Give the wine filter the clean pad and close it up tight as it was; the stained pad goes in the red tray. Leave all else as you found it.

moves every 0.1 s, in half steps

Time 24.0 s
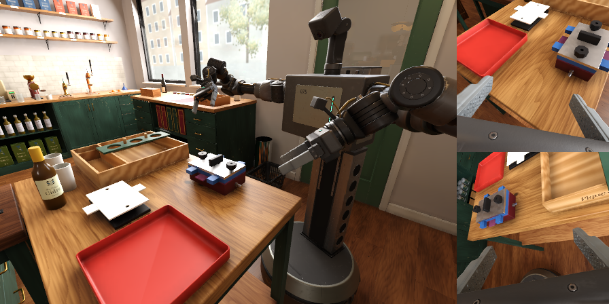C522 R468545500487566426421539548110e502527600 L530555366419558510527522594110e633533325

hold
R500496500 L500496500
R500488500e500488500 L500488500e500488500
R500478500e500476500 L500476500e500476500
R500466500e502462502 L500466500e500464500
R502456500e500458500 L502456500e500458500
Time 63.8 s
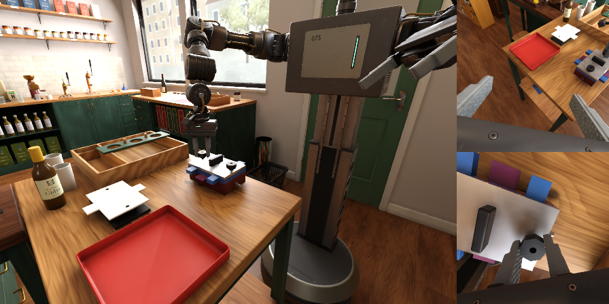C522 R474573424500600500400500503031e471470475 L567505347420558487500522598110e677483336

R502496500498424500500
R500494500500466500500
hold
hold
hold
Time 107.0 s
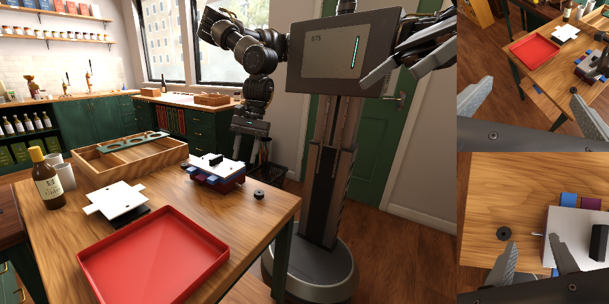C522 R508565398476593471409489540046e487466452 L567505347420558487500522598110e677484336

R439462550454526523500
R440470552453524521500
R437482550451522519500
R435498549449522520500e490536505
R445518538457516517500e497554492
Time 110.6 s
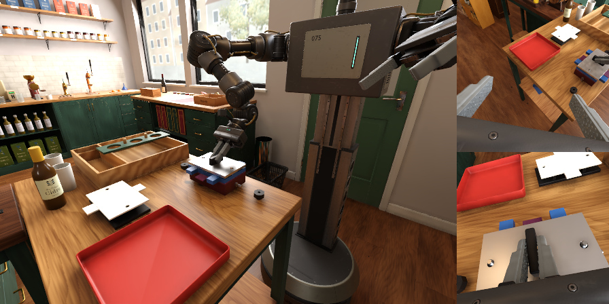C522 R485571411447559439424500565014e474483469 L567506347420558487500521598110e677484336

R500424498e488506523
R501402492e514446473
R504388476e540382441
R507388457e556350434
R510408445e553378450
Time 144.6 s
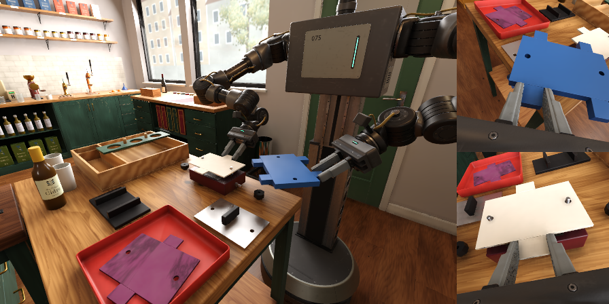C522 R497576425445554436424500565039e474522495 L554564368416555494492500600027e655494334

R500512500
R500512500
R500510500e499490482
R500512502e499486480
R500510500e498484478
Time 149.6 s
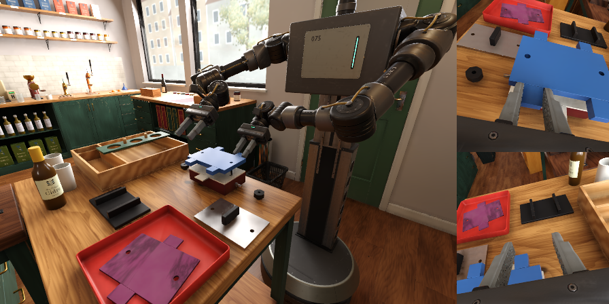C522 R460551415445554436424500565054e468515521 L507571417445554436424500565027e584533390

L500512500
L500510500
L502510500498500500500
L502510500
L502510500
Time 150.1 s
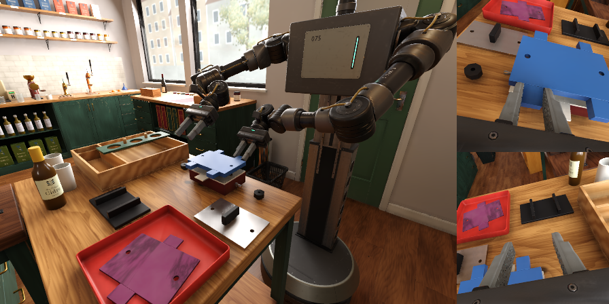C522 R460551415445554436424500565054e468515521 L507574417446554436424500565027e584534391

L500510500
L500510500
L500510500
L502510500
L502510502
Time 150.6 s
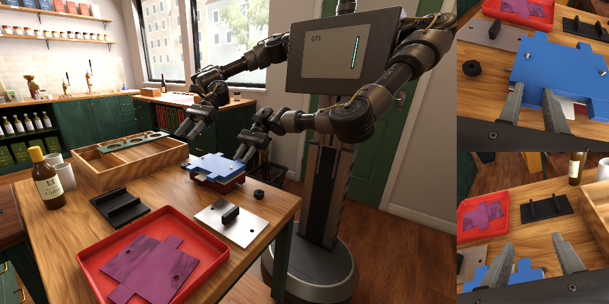C522 R460551415445554436424500565054e468515521 L507577417446554436424500565027e584534391

L502512502
L500510500
L500508500
L500504500
hold
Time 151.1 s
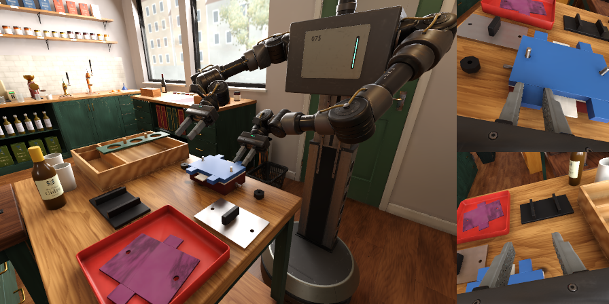C522 R460551415445554436424500565054e468515521 L507579417445554436424500565027e584535392

hold
R500500500500500500482 L500502500500502500511
hold
hold
hold
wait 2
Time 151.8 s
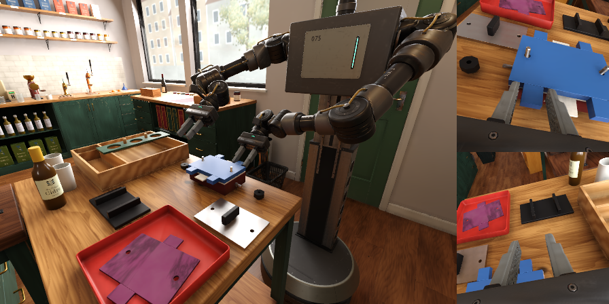C522 R460551415445554436424500565036e468515521 L506579417445554436424500565038e584535392

L504492502
L511478509
L519462513
L529452510
R507502491 L541450491
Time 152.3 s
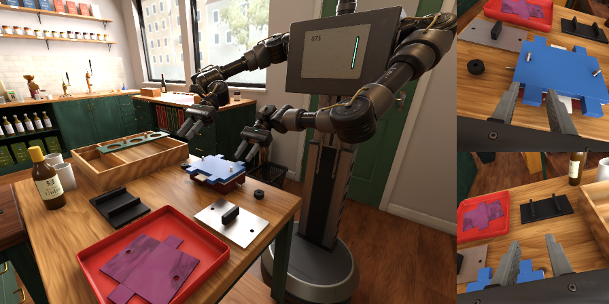C522 R460551415445554436424500565036e468515521 L510573419445554437425500566038e584534390

R526512468 L555454460
R546522443502500498500 L568462433
R563530419 L572472415e554484412
R570532409502500498500 L572480411e560480414
R574538407 L570484409e566478415
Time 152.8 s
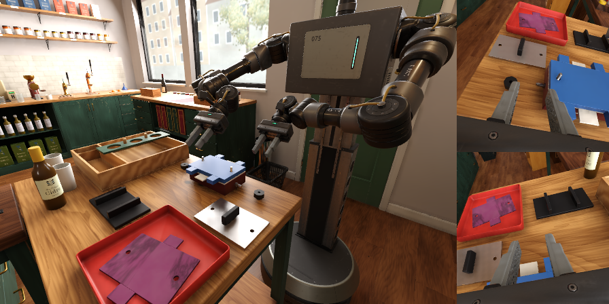C522 R469556404446555437424500565036e472522504 L523565406444554437425500566038e595531372

R572538411502500498500 L570486411e575478419
R570540411 L568490411e581476422
R568542409502500498500 L568494409e585470426
R568544409 L568498407e587466432
R566548409502500498500 L568504407e592462435
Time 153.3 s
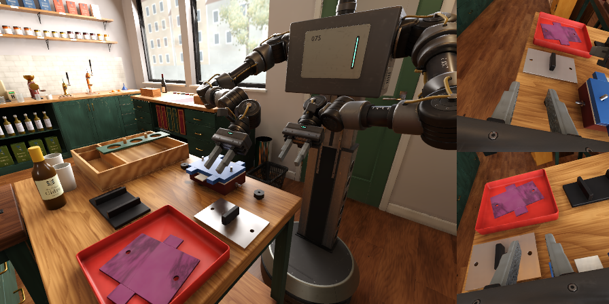C522 R486565381447557438424500565036e481525479 L540562385444554436425500566038e615524353

R562552411 L564512411e590460442
R553554420502500498500 L557520422e577458453
R536554437 L542528441e550464468
R517542461 L526528464e525474482
R505524484 L511518485500498498500e508488493
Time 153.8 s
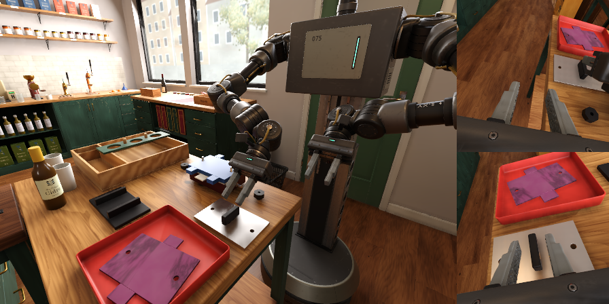C522 R499579361447559439424500566036e493526461 L554567365444553436424499566038e630515342

Le502500500
hold
R498502502
hold
hold
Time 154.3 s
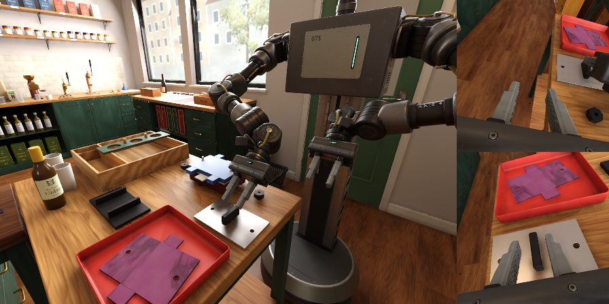C522 R499580361447559439424500565036e494526460 L554568365445554436424500565038e631515342

hold
R500498500
L498500502
hold
hold
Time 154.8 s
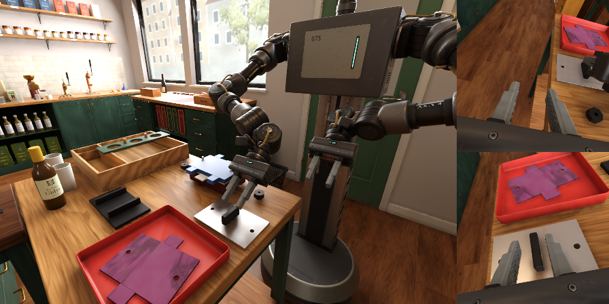C522 R499580361447559439424500565036e494525460 L554568365446554436424500565038e630515342

hold
R496518496
R491536491
R489544489
R491538491
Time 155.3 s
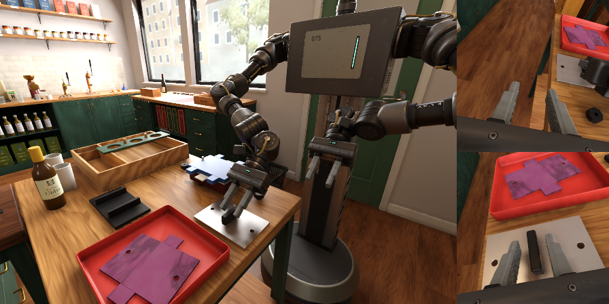C522 R497587359447559439424500565036e496526459 L554568365445554436424500565038e630515342

R496524494
hold
hold
hold
R500500500500500500464
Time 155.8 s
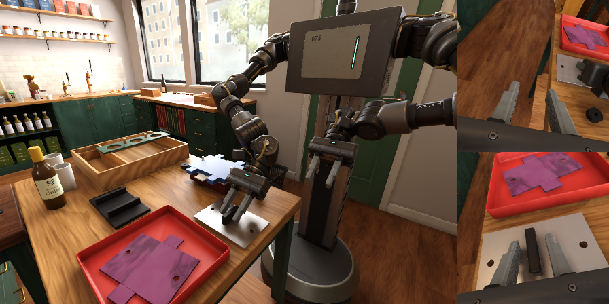C522 R497589359447559439424500565036e497526458 L554568365445554436424500565038e630515342

hold
hold
hold
hold
hold
R500486502
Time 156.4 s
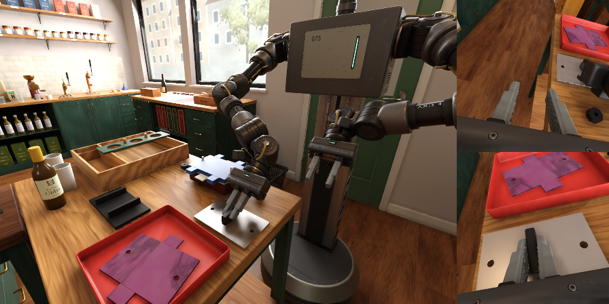C522 R497589359447559439424500565014e497526458 L554568365445554436424500565038e630515342

R500464502
R498432504500500500500
R499402508
R499386518
R496380526
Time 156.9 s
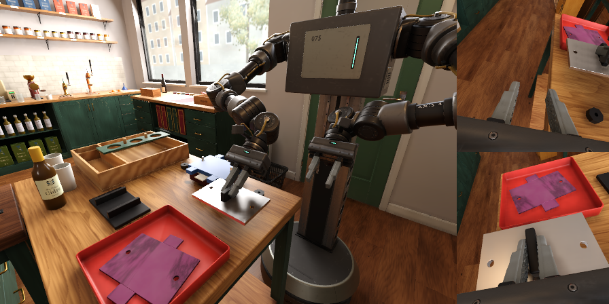C522 R497570361448559439424500565014e492524461 L554568365445554436424500565038e630515342

R493386539
R489390549
R488400559
R487410569e584610524
R481422579e614620526
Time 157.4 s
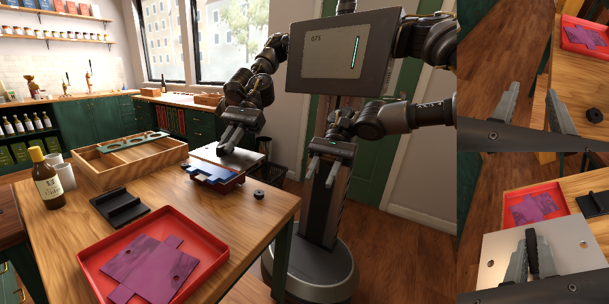C522 R494546374448559438424500565014e500540468 L554568365446554436424500565038e630515342

R479438596
R475456608
R474486616
R474518614
R477554600
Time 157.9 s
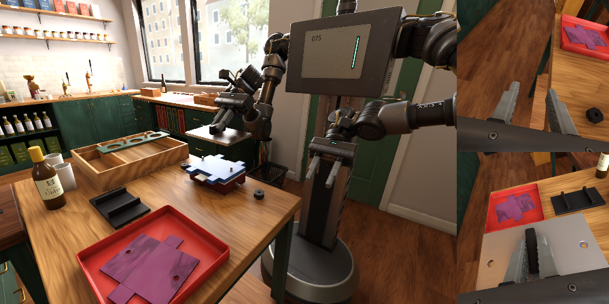C522 R488542400448559438424500565014e531562475 L554568365445554436424500565038e630515342

R483570579
R489566549
R496550524
R499540508
R504538502500498500500
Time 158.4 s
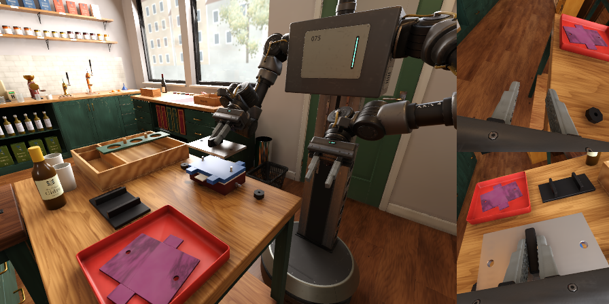C522 R486556409447559439424500566014e519565498 L554568365445554436424500565038e630515342

R504538504
R506534500500496500500e313368545
R498536504500498500500e329346524
R496534506e364348505
R497536508502500498500e407372494
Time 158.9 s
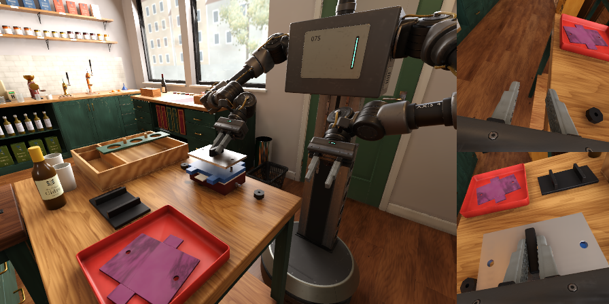C522 R486564410447558438424500565014e480536507 L554568365446554436424500565038e630515342

R496524506e443406492
R496512506
R498502504500500500500
hold
hold
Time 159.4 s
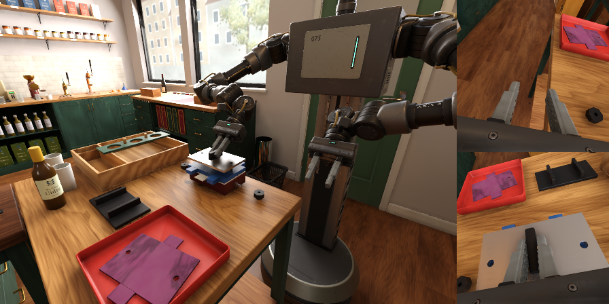C522 R485567411448559439424500565014e473525506 L554568365445554436424500565038e630515342

hold
hold
hold
R502496498
hold
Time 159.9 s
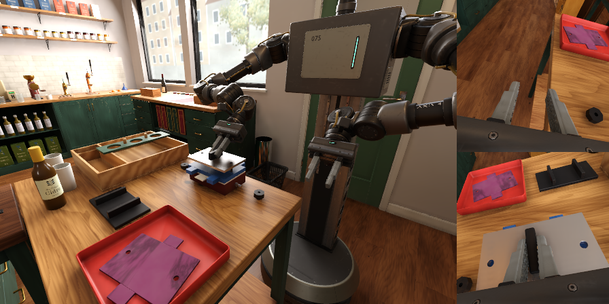C522 R485567411447559439424500565014e473525506 L554568365446554436424500565038e630515342

hold
hold
R502500500
R502502500498500500500
R502506500
R500510502
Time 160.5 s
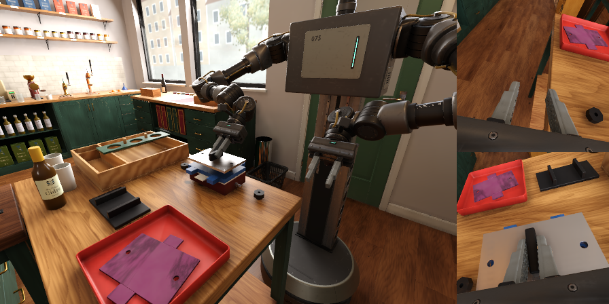C522 R485568410447559438424500565014e471521504 L554568365446554436424500565038e630515342

R500512502
R500510502
R500510502
R500510502
R500510502
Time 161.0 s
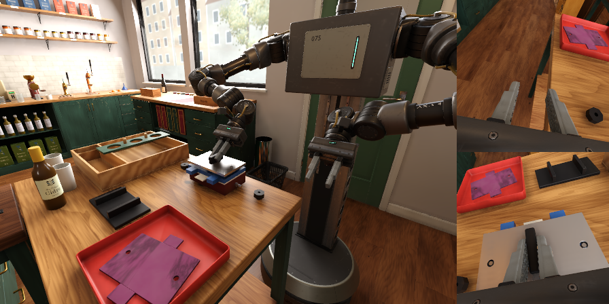C522 R485571410447559438424500565014e469513501 L554568365446554436424500565038e630515342

R502512500
R502510500
hold
hold
R500498502
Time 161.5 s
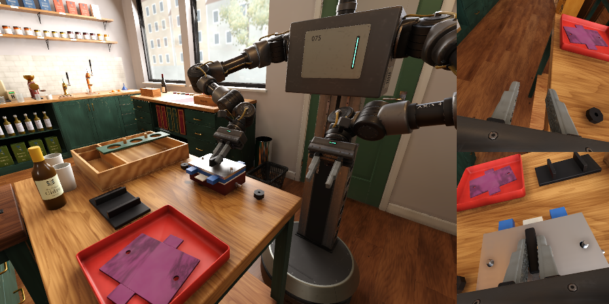C522 R485573410447559438424500565014e468510498 L554568365445554436424500565038e630515342

hold
R500498500
hold
hold
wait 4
R500500502500500500532
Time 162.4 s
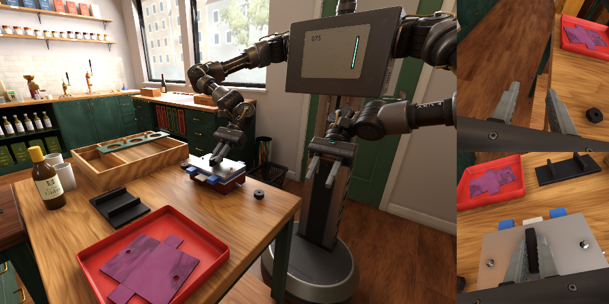C522 R485573410447559438424500565014e468510498 L554568365446554436424500565038e630515342

hold
hold
hold
hold
hold
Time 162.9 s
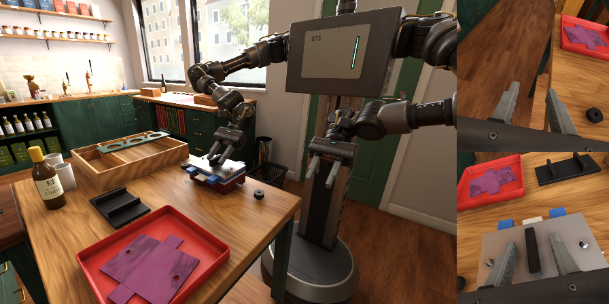C522 R485573411447559438424500565046e468510498 L554568365446554436424500565038e630515342

R504494502
R513480507
R517468513
R515462511e547620567
R506462506e571640563
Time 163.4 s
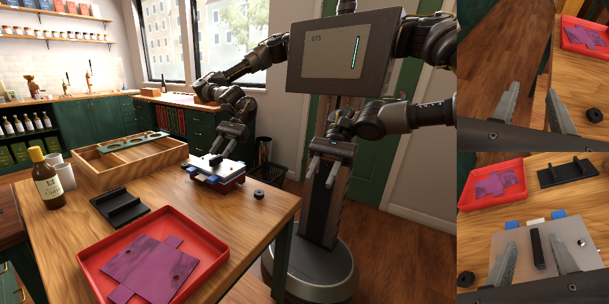C522 R488567412448559438424500565046e472523506 L554568365445554436424500565038e630515342

R502464504e590644552
R502462502e603632533
R502462504e608616519
R502458502e614602500
R500450502e627594475
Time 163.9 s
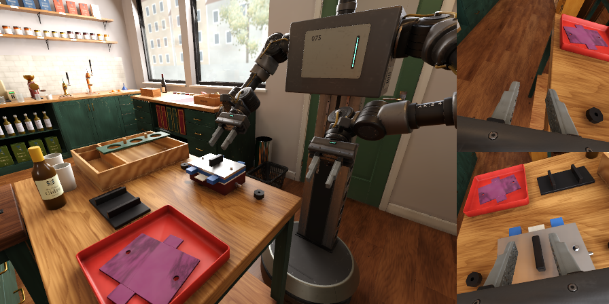C522 R488559413448559439424500565046e499555514 L554568365445554436424500565038e630514342

R498450502e619574460
R498466502e570538469
R500482500
hold
hold
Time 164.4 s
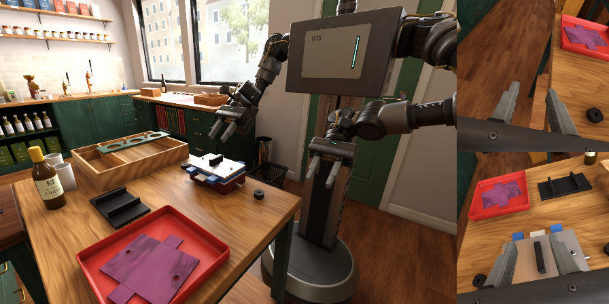C522 R488553413447559438424500565046e515565509 L554568365445554436424500565038e630515342

hold
hold
hold
R502500500
hold
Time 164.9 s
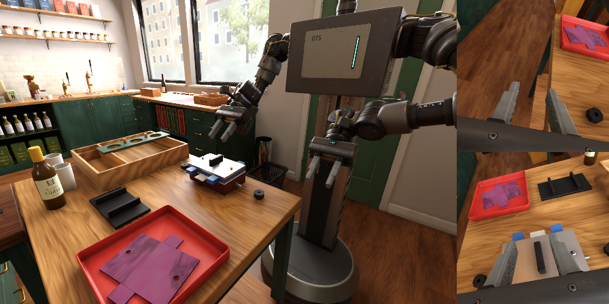C522 R488553413447558438424500565046e515565509 L554568365445554436424500565038e630515342

hold
hold
hold
hold
R504496494
R509492481498494502500
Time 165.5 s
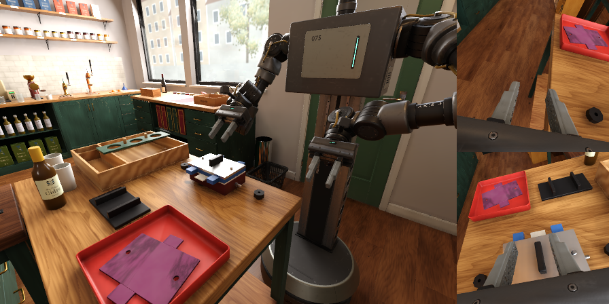C522 R488553413447558438424500565046e515565509 L554568365445554436424500565038e630515342

R515486463494488504500
R522480446490480507500
R531474434488476507500
R543472423489468509500
R554472414491464509500
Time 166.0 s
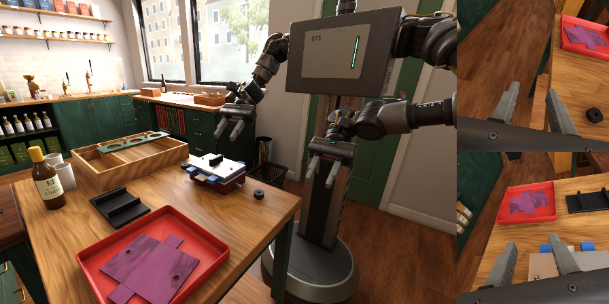C522 R495547398457550425413499549046e505559503 L554568365446554436424500565038e630515342

R564478413491458509500e453458455
R574484415493454509500e439442456
R571496425499450508500e423424459
R568510437505450508500e427418459
R557526456512450505500e425406461
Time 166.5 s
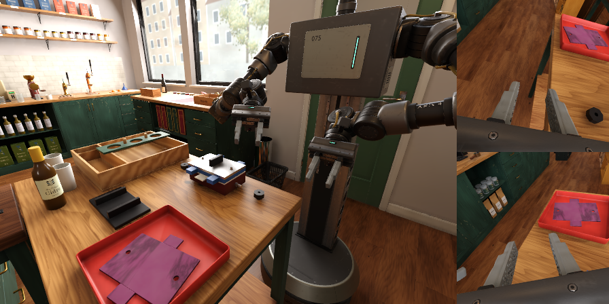C522 R512546379485547413401493513046e491545493 L554568365446554436424500565038e630515342

R544540473518454505500e426398467
R522552494526458502500e432390471
R495562514534464502500e434382479
R464564535542472499500e439376484
R436562553546482499500e447374490
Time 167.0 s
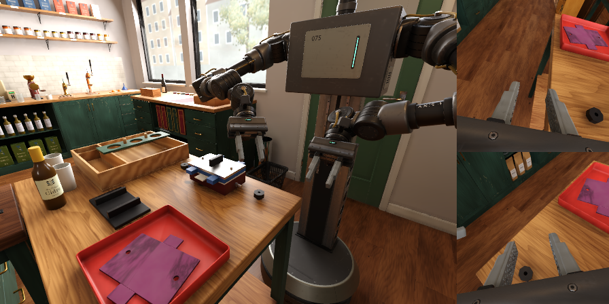C522 R514558380508565424402492483046e475519486 L554568365445554436424500565038e630514342

R413556570550492499500e454374497
R396544585552500500500e464378501
R385532598552506500500e472382504
R379518609552512502500e480388505
R378502615550518502500e484396507
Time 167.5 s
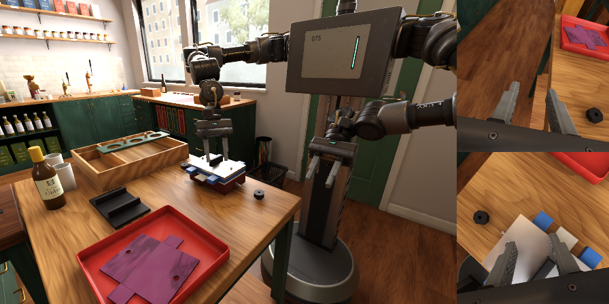C522 R489568401508590457402500482046e466490487 L554568365445554436424500565038e630515342

R382486615546524503500e493406511 Le500496498
R390476612542526503500e497414512
R401466605538528503500e499420514
R415464596532528502500e501432516
R432462583526526500500e503448512
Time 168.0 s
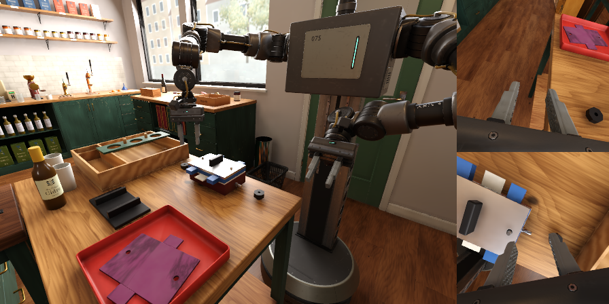C522 R461562429501600490400502507046e465470492 L554568365445554436424500565038e630515342

R447464568520522501500e503454514
R461472551514518501500e503468510
R474480536510514501500e502476506
R487488519
R494496506
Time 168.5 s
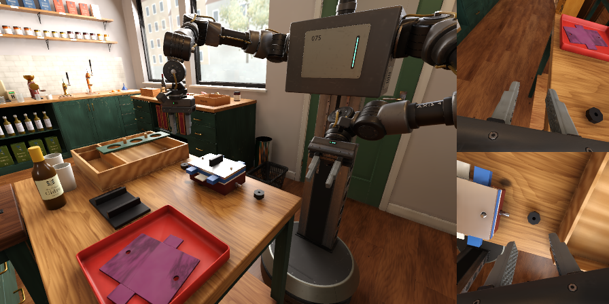C522 R454556439500600499402500519046e465463494 L554568365445554436424500565038e630514342

R498500500502500500500
R500500500
hold
hold
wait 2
R498500502
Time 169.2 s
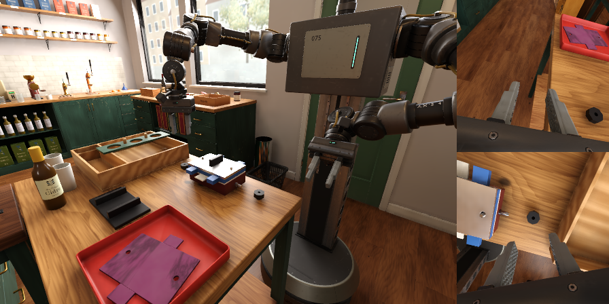C522 R454556439500600500402500519046e466463494 L554568365445554436424500565038e630514342

hold
hold
hold
R502524500
R502550500
R500574500
